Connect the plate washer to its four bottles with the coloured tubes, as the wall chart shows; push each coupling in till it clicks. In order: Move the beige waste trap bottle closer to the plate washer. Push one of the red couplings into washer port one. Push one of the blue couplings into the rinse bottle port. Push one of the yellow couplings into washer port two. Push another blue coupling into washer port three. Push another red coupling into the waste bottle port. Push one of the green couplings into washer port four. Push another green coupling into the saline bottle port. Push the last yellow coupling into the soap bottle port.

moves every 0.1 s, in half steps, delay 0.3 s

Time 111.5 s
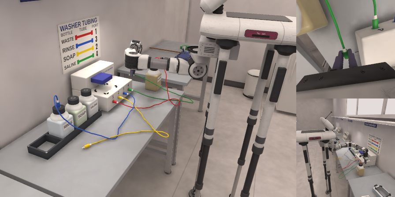C526 R476668693493600503460500408016e483610602

R486430466495468481500
R484430465497468480500
R484434465497468482500
R484436465499468482500
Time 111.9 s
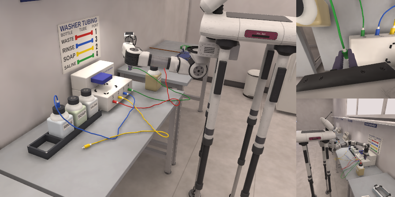C526 R473653686507600499483500401016e484604598

R482446459499468482500e503482474
R476460453500468479500e503490466
R472476445503468481500e503504451
R469488440505468480500e503512445
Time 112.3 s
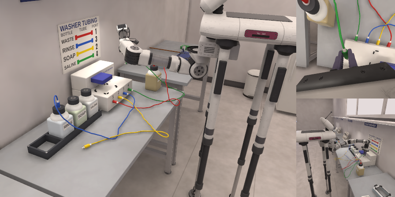C526 R470640678521598501507500400016e485601593

R466494437505470480500e505514445
R463496435505470482500
R465498435505468482500
R465500433507468481500
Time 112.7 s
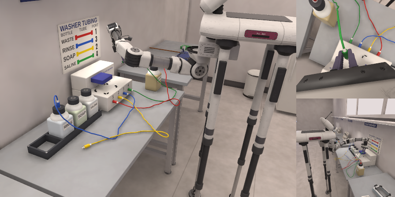C526 R462636664535593512532500405016e485602582

R463498434508468483500
R461498436510468485500e514516446
R462498438510468485500
R461498436512468484500
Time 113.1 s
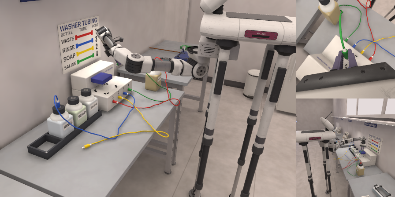C526 R456636652541588524551500414016e488607570

R461496436512468484500
R459496437513468486500
R459496437513468488500e519516457
R459498437515468487500e523516456
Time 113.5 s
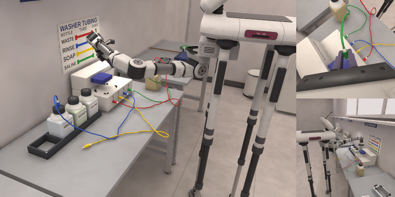C526 R447635636543579544572500430016e491611560

R459498437516468489500
R458498437516468491500
R456496438516468491500
R458496437518468491500
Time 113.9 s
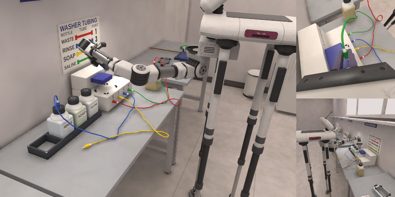C526 R439635624537571559585500447016e496615551

R457496435519468493500
R455494436519468495500e523518471
R455494434517468495500e522512473
R455496434518466497500e520518474
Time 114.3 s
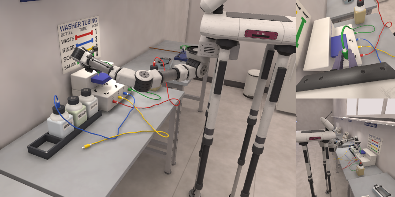C526 R430634611526560575595500468016e500621545

R455496434520466497500e520518476
R455496434520468498500
R455498436519468501500
R456502440519468501500
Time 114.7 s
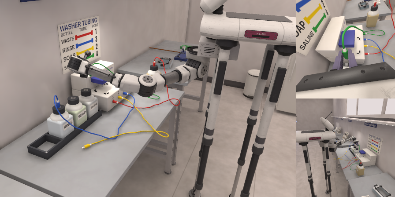C526 R421633597507549587600500492016e504624539

R463514448519468501500
R470526459517472501500
R480534474513478503500
R489536489509482504500
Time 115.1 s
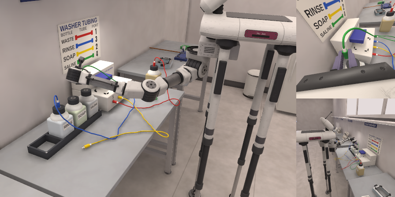C526 R411635583484535592599500517016e508630536

R495530497507488502500e519526486
R498520499e509514495
R500510500e502504499
hold
